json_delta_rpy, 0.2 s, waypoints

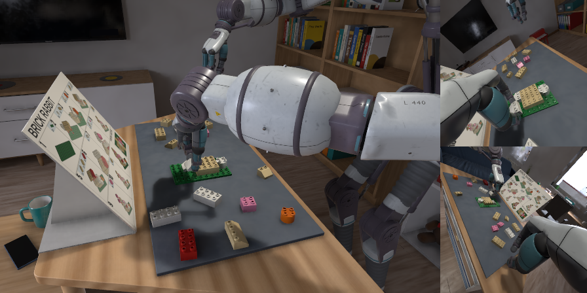R 509 -424 181, 0 0 -100, 85 52 -1, 4, tips 21 40 153, 24 75 155, 8 54 93. L 713 2 76, -1 -4 -100, -10 99 -4, 13, tips 21 -35 153, 23 -80 155, 9 -55 78. Camera 864 662 471, -29 -84 -47, -95 32 1

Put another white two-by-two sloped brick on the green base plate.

{"right": {"position": {"x": -0.2, "y": 0.1, "z": 0.1}, "rotation": {"roll": 0.1, "pitch": -0.1, "yaw": 0.0}, "thumb": {"thumb_x": 0.0, "thumb_y": -0.2, "thumb_z": -0.1}, "index": {"index_x": 0.0, "index_y": 0.2, "index_z": 0.0}, "middle": {"middle_x": 0.2, "middle_y": 0.0, "middle_z": 0.3}}, "left": {"position": {"x": 21.1, "y": -19.3, "z": -11.4}, "rotation": {"roll": 0.1, "pitch": -0.5, "yaw": -4.8}, "grip": 0.00, "thumb": {"thumb_x": 2.9, "thumb_y": -20.8, "thumb_z": -6.0}, "index": {"index_x": 3.0, "index_y": 19.5, "index_z": -6.4}, "middle": {"middle_x": 0.0, "middle_y": 0.0, "middle_z": -0.1}}}
